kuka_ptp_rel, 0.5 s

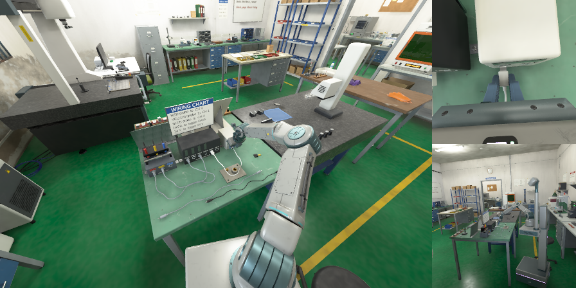R joints 44 67 54 84 116 -36 -170, 728 -104 49, 40 12 -91, 29 -96 0, 17. Torso joints 581. Base. Head -10 42. Camera 6 135 749, 73 -13 -67, -17 -98 0

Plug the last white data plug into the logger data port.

PTP_REL {A1 -1.09, A2 1.70, A3 0.54, A4 -2.73, A5 -0.21, A6 0.54, A7 -0.78}
GRIP(0.0)
SET_base({forward -0.4, left 0.0, turn_left -0.12})
